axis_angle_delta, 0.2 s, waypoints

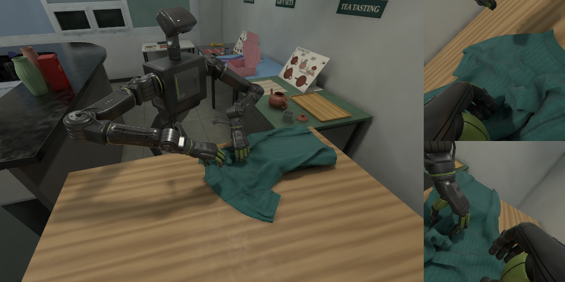R 453 -198 928, 10 27 -96, 65 71 27, 35, tips 15 22 125, 21 72 125, 4 72 125, -13 72 122, -27 75 109. L 441 -19 822, 0 1 -100, -81 58 0, 43, tips 15 -17 124, 21 -75 125, 4 -76 125, -13 -76 121, -28 -77 109. Base. Camera 841 -605 1488, -54 56 -63, 73 68 -3

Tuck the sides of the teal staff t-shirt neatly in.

right position: 0.0 0.0 0.0; rotation: 0.00 0.08 -1.00 0.6; gripper: 3.5; thumb: 0.0 0.0 -0.1; index: 0.1 0.0 0.0; middle: 0.0 0.0 0.0; ring: 0.0 0.0 0.0; little: 0.0 0.0 0.0
left position: 0.1 0.0 0.1; gripper: 3.1; thumb: 0.0 -0.6 0.0; index: 0.0 0.6 0.0; middle: 0.0 0.8 0.0; ring: 0.0 0.8 0.0; little: 0.0 0.7 0.0
base: 0.0 0.0 0.0
